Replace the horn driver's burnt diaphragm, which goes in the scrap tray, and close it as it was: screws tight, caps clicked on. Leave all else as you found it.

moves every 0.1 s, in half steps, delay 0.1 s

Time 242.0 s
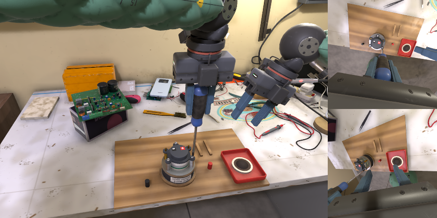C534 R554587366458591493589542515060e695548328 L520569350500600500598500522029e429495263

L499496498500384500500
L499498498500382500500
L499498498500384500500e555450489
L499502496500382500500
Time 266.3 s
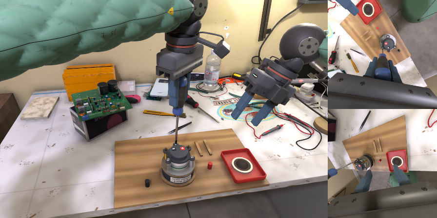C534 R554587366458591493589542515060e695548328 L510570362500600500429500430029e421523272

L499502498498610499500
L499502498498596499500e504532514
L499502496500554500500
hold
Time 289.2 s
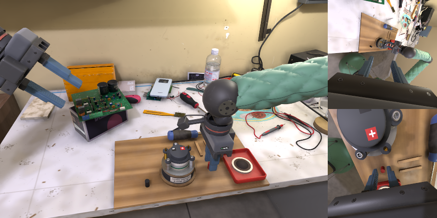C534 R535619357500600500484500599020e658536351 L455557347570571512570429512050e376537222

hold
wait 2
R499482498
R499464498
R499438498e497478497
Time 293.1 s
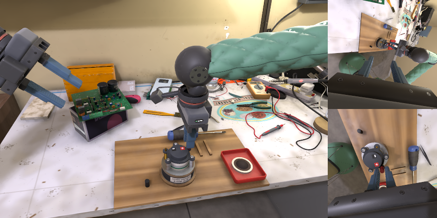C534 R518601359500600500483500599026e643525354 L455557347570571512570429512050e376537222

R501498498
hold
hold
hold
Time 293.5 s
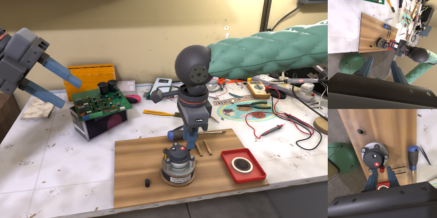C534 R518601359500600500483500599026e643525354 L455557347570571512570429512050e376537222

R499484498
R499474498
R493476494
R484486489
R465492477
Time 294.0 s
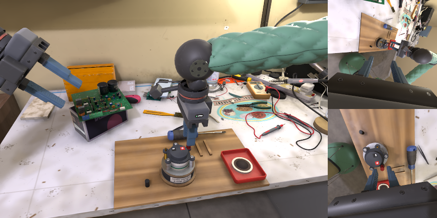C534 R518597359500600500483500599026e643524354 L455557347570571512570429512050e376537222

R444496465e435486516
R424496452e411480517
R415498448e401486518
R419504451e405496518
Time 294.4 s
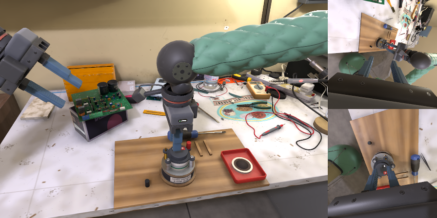C534 R507597352501600500483500599026e631520356 L455557347570571512570429512050e376537222

R433514457e419498513
R457538470
R477560485 L502496499
R493564494
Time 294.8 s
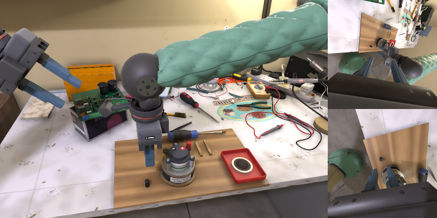C534 R492601343501600500483500599026e614518358 L454557347570571512570429512050e376537222

R501556498e484530512
R502542499
R501526496
R501510498
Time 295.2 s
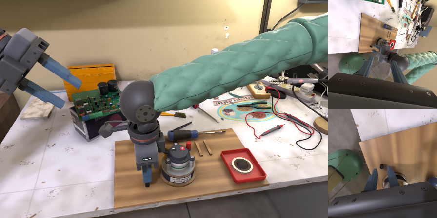C534 R491614343501600500483500599026e611524360 L454557347570571512570429512050e376537222

hold
R502498499
hold
hold
hold
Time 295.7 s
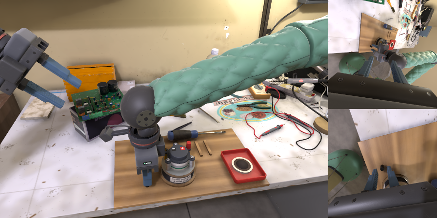C534 R491616342501600500483500599026e611525361 L454557347570571512570429512050e376537222

hold
hold
R502498501
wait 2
R502496499
hold
R502498499
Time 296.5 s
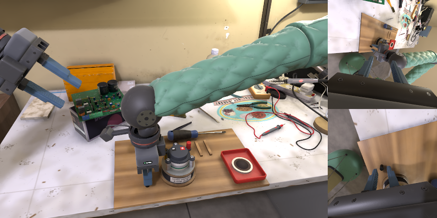C534 R491616343501600500483500599026e611525361 L454557347570571512570429512050e376537222

R501504498
R501510496
R501512496
R503512497
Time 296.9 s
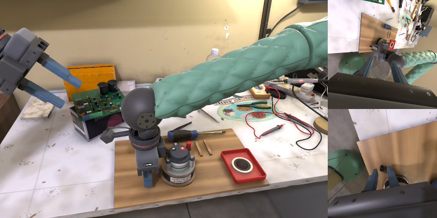C534 R491618342501600500483500599026e611526361 L454557347570571512570429512050e376537222

hold
hold
R501496498502502501474
hold
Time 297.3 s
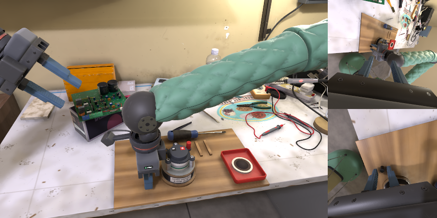C534 R491619342501600500483500599026e611527361 L454557347570571512570429512050e376537222

R501498498500500500500
hold
hold
hold
R501486498
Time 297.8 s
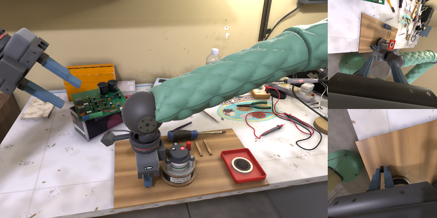C534 R491619342501600500484500599011e611527361 L454557347570571512570429512050e376537222

R501470498
R502446499e502482494
R502426499e505472491
R502414501e507470490
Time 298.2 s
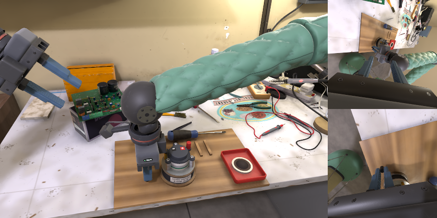C534 R492611342500600500484500599011e612524360 L454557347570571512570429512050e376537222

R507416504e509474490
R518434518e521486494
R532456534e530500496
R542478548e540512499
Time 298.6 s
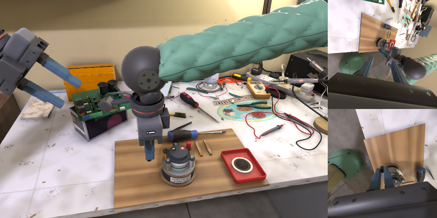C534 R494596345500600500484500599011e617517357 L454557347570571512570429512050e376537222

R547492554e542520500
R539502543e531520501
R527510529e518518503
R513514512e500516506
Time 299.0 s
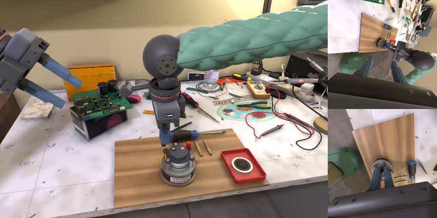C534 R503595356500600500484500599011e627519356 L454557347570571512570429512050e376537222

R503516503e491514508
hold
hold
R501498496
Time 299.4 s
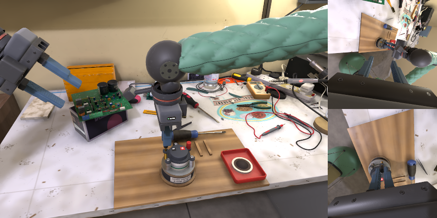C534 R503598357501600500484500599011e628521357 L454557347570571512570429512050e376537222

hold
hold
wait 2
R501504498
R499512498
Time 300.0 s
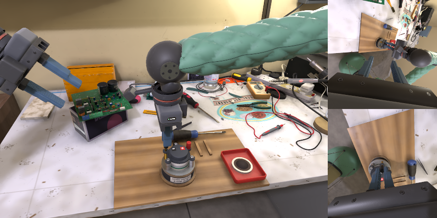C534 R504598357500600500484500599011e628521357 L454557347570571512570429512050e376537222

R499516498
R501514498
R501510498
R501508498
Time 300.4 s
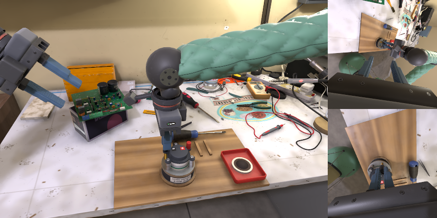C534 R503601357500600500484500599011e628522357 L454557347570571512570429512050e376537222

R501508498
hold
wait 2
R501502498
R501494498
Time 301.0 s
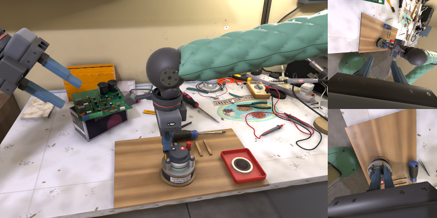C534 R503601357500600500484500599010e627522358 L454557347570571512570429512050e376537222

hold
hold
hold
R501492498499500502516
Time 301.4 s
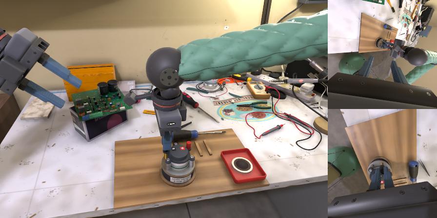C534 R503601357501600500484500599010e628523358 L454557347570571512570429512050e376537222

hold
hold
hold
hold
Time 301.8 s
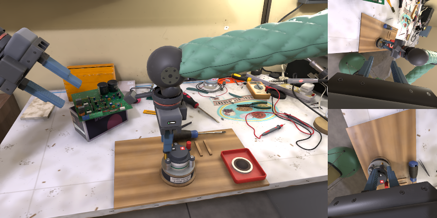C534 R503600357500600500484500599026e628523358 L454557347570571512570429512050e376537222

hold
hold
R501488498
R501476498e490492499
R502456499e493484496
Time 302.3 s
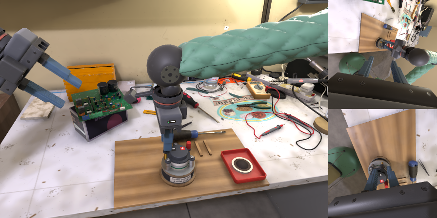C534 R503599357500600500484500599026e628522357 L454557347570571512570429512050e376537222

R511440499500500500540e502482492
R534438500500500500540
R555440504500500500540
R574444505500500500536
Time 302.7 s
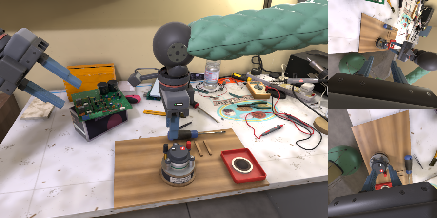C534 R508588357500600500484500599045e633518355 L454557347570571512570429512050e376537222

R584446506e571502477
R588448505e573504474
R580452503e561508476
R558466503e540508485
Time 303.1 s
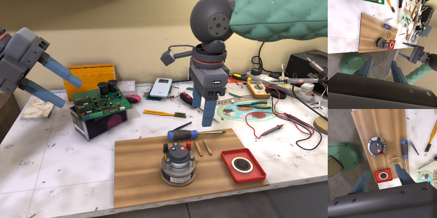C534 R526577359499600500484500599070e651518349 L455557347570571512570429512050e376537222

R535476502
R515488500
hold
hold
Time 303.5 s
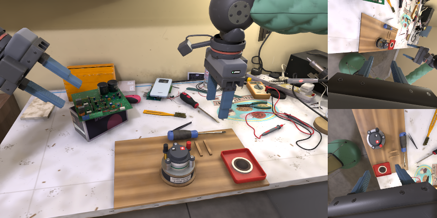C534 R533573360500600500484500599070e659519346 L454557347570571512570429512050e376537222

R501496496
R501496496
hold
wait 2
R497496497
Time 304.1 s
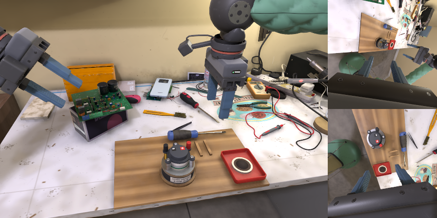C534 R533573360500600500484500599070e659519345 L455557347570571512570429512050e376537222

hold
hold
R499498496
hold
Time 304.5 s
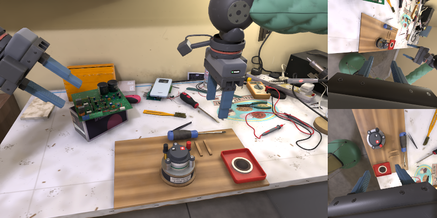C534 R533573360500600500484500599070e659519346 L455557347570571512570429512050e376537222

hold
R499496498
hold
hold
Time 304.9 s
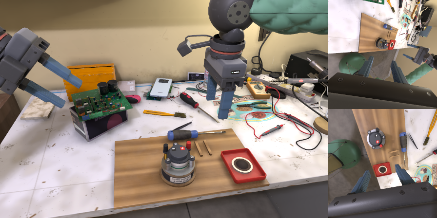C534 R533573360500600500484500599070e659519346 L455557347570571512570429512050e376537222

hold
